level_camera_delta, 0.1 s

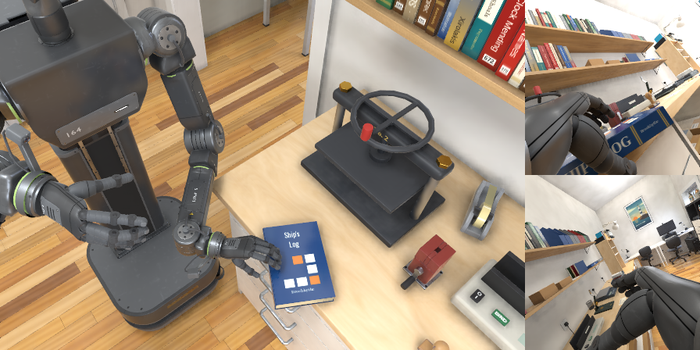R -180 506 324, 91 26 34, 39 -19 -90, 81, tips 13 -10 103, 18 89 104, 3 90 105, -11 90 102, -24 88 86. L 9 961 422, 73 60 -31, -63 78 1, 64, tips 13 -1 105, 18 -77 105, 3 -78 105, -10 -78 102, -23 -79 90. Camera 991, 0 81 59, 100 0 0

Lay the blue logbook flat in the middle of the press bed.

R500500500500500500500 L500516521496490482500t500500500m500500500r500500500l500500500
